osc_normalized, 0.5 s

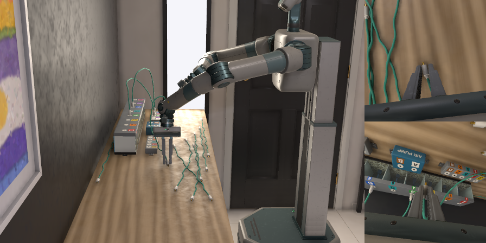R 704 -81 179, 70 12 -70, -17 98 0, 10. L 695 355 17, -2 36 -93, 100 4 0, 17. Base. Camera 647 2375 827, -1 -96 -29, -100 1 1

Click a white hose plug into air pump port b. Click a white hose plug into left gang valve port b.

[0.001, -0.005, -0.001, 0.000, 0.000, 0.000, 0.99, 0.002, -0.011, 0.005, 0.513, 0.016, -0.002, 0.73, 0.000, 0.000, 0.000]
